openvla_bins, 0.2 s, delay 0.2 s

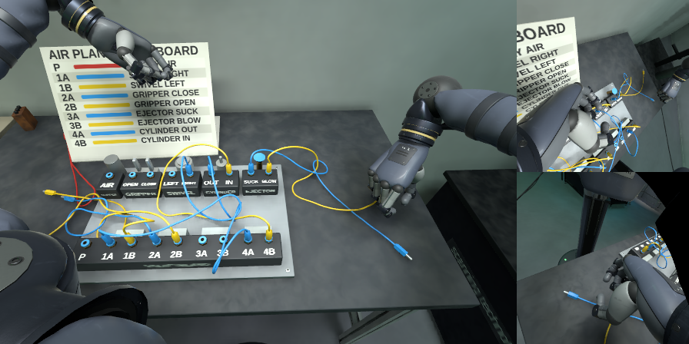R 278 76 506, 18 82 54, -82 43 -38, 13, tips 17 27 106, 17 67 108, 6 43 74, -10 40 66, -22 39 60. L -190 -178 483, 59 80 -11, -38 16 -91, 13, tips 17 -27 107, 17 -67 107, 7 -43 74, -10 -40 66, -21 -39 60. Base. Head 26 49. Camera 523, 0 -66 -75

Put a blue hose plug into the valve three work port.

131 138 137 126 129 126 35 128 128 128 128 128 128 128 128 128 128 128 128 128 128 128 128 128 128 128 128 128 36 128 128 128 128 128 128 128 128 128 128 128 128 128 128 128 128 128 128 128 128
